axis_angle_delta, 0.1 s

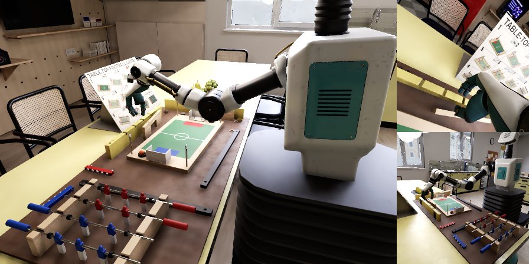R 673 -297 865, -16 1 -99, 97 -17 -16, 29, tips 15 25 124, 24 69 125, 6 69 125, -10 40 66, -21 39 60. Base. Camera 115 610 1286, 27 -85 -45, -95 -30 0

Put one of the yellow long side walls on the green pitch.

position: 1.0 0.1 -1.7; rotation: 0.17 0.09 0.98 8.7; gripper: 2.9; thumb: 0.0 0.0 0.0; index: 0.0 0.0 0.0; middle: 0.0 0.1 0.0; ring: 0.0 0.0 0.0; little: 0.0 0.0 0.0
base: 0.0 0.0 0.0
